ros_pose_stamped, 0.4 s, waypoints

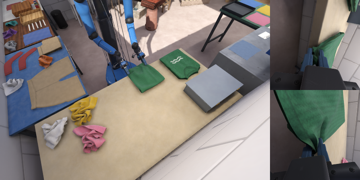R 534 -112 808, 85 1 -52, 52 0 85, 15. L 535 108 808, 85 0 -52, 52 1 85, 16. Base. Camera 1277 -443 1792, -46 24 -85, 55 84 -6
right_pose: {position: {x: 0.5337, y: -0.1122, z: 0.8083}, orientation: {x: 0.615, y: 0.620, z: 0.347, w: 0.342}}
right_gripper: {position: 0.0154}
left_pose: {position: {x: 0.5350, y: 0.1077, z: 0.8079}, orientation: {x: 0.615, y: 0.620, z: 0.345, w: 0.345}}
left_gripper: {position: 0.0159}
base: {forward: 0.0000, left: 0.0000, turn_left: 0.000}

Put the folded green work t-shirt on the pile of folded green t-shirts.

right_pose: {position: {x: 0.5368, y: -0.1131, z: 0.8117}, orientation: {x: 0.617, y: 0.621, z: 0.343, w: 0.340}}
right_gripper: {position: 0.0056}
left_pose: {position: {x: 0.5394, y: 0.1082, z: 0.8112}, orientation: {x: 0.616, y: 0.623, z: 0.341, w: 0.341}}
left_gripper: {position: 0.0057}
